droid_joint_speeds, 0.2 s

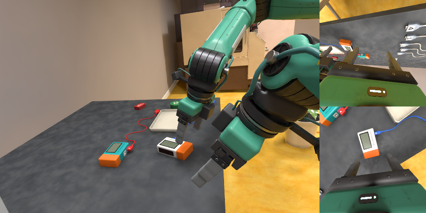R joints 99 25 -115 91 -103 71 102, 676 -144 82, 28 -18 -94, -53 -84 0, 84. L joints 90 36 -100 111 56 -59 58, 629 67 132, 51 -27 -81, 46 89 0, 84. Torso joints 587. Camera 649 375 367, 18 -92 -35, -98 -15 -12

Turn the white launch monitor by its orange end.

[-0.01, 0.00, -0.03, 0.12, -0.17, -0.11, -0.17, 0.24, 0.00, 0.02, 0.00, 0.01, 0.00, 0.00, 0.00, 0.24, 0.000]
